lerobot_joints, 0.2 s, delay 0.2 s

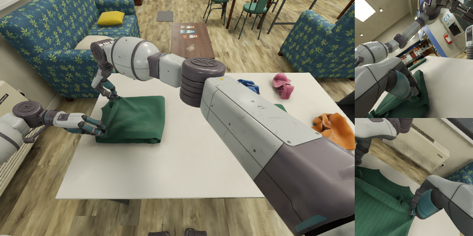R joints 98 -13 -86 46 86 -66 -33, 731 351 860, 0 -26 -97, 0 97 -26, 0, tips 22 45 154, 30 65 155, 5 63 155. L joints 24 67 -16 99 139 -73 -97, 501 350 862, 0 -58 -82, 0 82 -58, 0, tips 21 -48 154, 30 -66 156, 6 -65 154. Torso joints 472. Base. Head 0 55. Camera 193 0 1421, 57 0 -82, 0 -100 0
{"right_j1.pos": 98.3, "right_j2.pos": -13.3, "right_j3.pos": -86.4, "right_j4.pos": 46.4, "right_j5.pos": 85.9, "right_j6.pos": -66.0, "right_j7.pos": -32.8, "right_grip.pos": 0, "right_thumb_x.pos": 22.2, "right_thumb_y.pos": 44.8, "right_thumb_z.pos": 154.3, "right_index_x.pos": 29.9, "right_index_y.pos": 64.6, "right_index_z.pos": 155.3, "right_middle_x.pos": 4.8, "right_middle_y.pos": 63.2, "right_middle_z.pos": 155.0, "left_j1.pos": 23.7, "left_j2.pos": 66.8, "left_j3.pos": -16.0, "left_j4.pos": 98.5, "left_j5.pos": 139.0, "left_j6.pos": -72.8, "left_j7.pos": -96.7, "left_grip.pos": 0, "left_thumb_x.pos": 20.8, "left_thumb_y.pos": -48.4, "left_thumb_z.pos": 154.1, "left_index_x.pos": 29.8, "left_index_y.pos": -66.2, "left_index_z.pos": 155.9, "left_middle_x.pos": 5.9, "left_middle_y.pos": -64.7, "left_middle_z.pos": 154.2, "t1.pos": 471.7, "forward.pos": 0.0, "left.pos": 0.0, "turn_left.pos": 0.0, "pan.pos": 0.0, "tilt.pos": 55.0}

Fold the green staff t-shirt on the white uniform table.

{"right_j1.pos": 98.3, "right_j2.pos": -13.4, "right_j3.pos": -86.5, "right_j4.pos": 46.6, "right_j5.pos": 85.4, "right_j6.pos": -65.6, "right_j7.pos": -32.5, "right_grip.pos": 0, "right_thumb_x.pos": 23.6, "right_thumb_y.pos": 65.2, "right_thumb_z.pos": 147.5, "right_index_x.pos": 28.8, "right_index_y.pos": 52.2, "right_index_z.pos": 150.5, "right_middle_x.pos": 6.2, "right_middle_y.pos": 56.2, "right_middle_z.pos": 151.9, "left_j1.pos": 23.8, "left_j2.pos": 66.9, "left_j3.pos": -16.1, "left_j4.pos": 98.3, "left_j5.pos": 139.0, "left_j6.pos": -72.9, "left_j7.pos": -96.9, "left_grip.pos": 0, "left_thumb_x.pos": 23.2, "left_thumb_y.pos": -68.4, "left_thumb_z.pos": 146.9, "left_index_x.pos": 29.2, "left_index_y.pos": -49.9, "left_index_z.pos": 149.4, "left_middle_x.pos": 6.4, "left_middle_y.pos": -60.0, "left_middle_z.pos": 152.1, "t1.pos": 471.1, "forward.pos": -0.1, "left.pos": 0.0, "turn_left.pos": 0.0, "pan.pos": 0.0, "tilt.pos": 54.9}
